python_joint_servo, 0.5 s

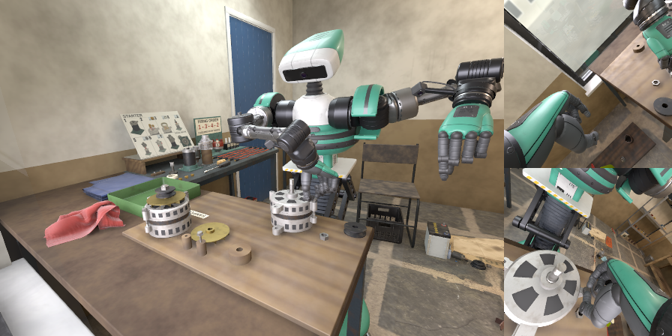R joints 92 -7 -85 56 118 -96 -97, 408 141 102, 0 1 -100, -95 30 0, 1, tips 18 35 106, 19 58 108, 6 43 74, -10 40 66, -22 39 59. L joints 62 116 -47 123 107 -53 0, 399 417 221, 0 1 -100, -98 21 0, 19, tips 15 -23 124, 15 -71 125, 6 -44 74, -10 -40 66, -21 -39 60. Torso joints 228. Base. Camera 1018 360 371, -79 -56 -25, -57 82 -5
right.servo_j([1.598, -0.123, -1.479, 0.982, 2.056, -1.684, -1.699])
right.gripper.move(0.001)
right.move_thumb(0.018, 0.035, 0.106)
right.move_index(0.019, 0.058, 0.108)
right.move_middle(0.006, 0.043, 0.074)
right.move_ring(-0.010, 0.040, 0.066)
right.move_little(-0.022, 0.039, 0.059)
left.servo_j([1.090, 2.031, -0.820, 2.140, 1.876, -0.929, 0.005])
left.gripper.move(0.019)
left.move_thumb(0.015, -0.023, 0.124)
left.move_index(0.015, -0.071, 0.125)
left.move_middle(0.006, -0.044, 0.074)
left.move_ring(-0.010, -0.040, 0.066)
left.move_little(-0.021, -0.039, 0.060)
torso.move(0.228)
base.move(0.000, 0.000, 0.000)

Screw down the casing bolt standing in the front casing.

right.servo_j([1.572, 0.223, -1.484, 1.518, 1.848, -1.120, -0.741])
right.gripper.move(0.000)
right.move_thumb(0.018, 0.040, 0.103)
right.move_index(0.020, 0.051, 0.105)
right.move_middle(0.007, 0.044, 0.069)
right.move_ring(-0.010, 0.041, 0.062)
right.move_little(-0.021, 0.040, 0.056)
left.servo_j([1.090, 2.031, -0.821, 2.140, 1.877, -0.929, 0.004])
left.move_ring(-0.010, -0.040, 0.065)
